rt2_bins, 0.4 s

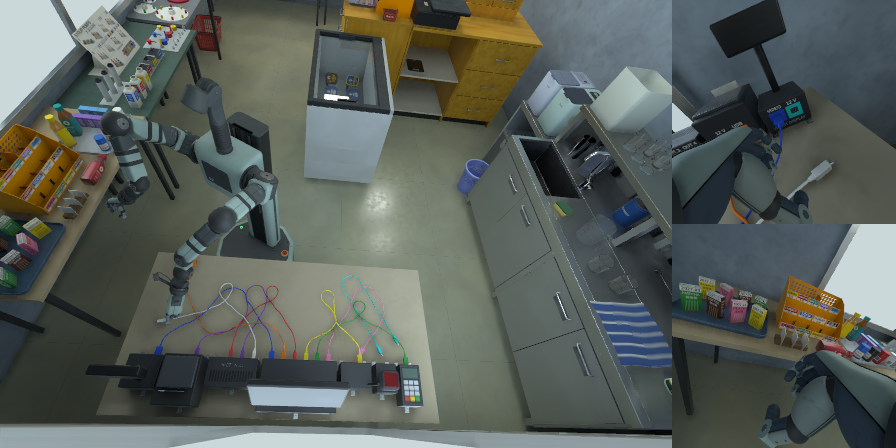R 462 -308 134, 42 0 -91, 1 -100 0, 22, tips 13 15 91, 14 63 92, 5 37 63, -8 33 56. L 652 162 66, 29 -34 -90, -76 -65 -1, 36, tips 12 -6 94, 13 -73 95, 5 -36 62, -8 -34 56. Base. Camera 712 796 1336, -53 -19 -83, -50 86 12

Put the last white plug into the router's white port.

0 128 128 128 128 128 128 186 128 128 128 128 128 128 128 128 128 128 128 128 117 140 152 128 128 128 141 128 128 128 128 128 128 128 128 128 128 128 128 128 128 128
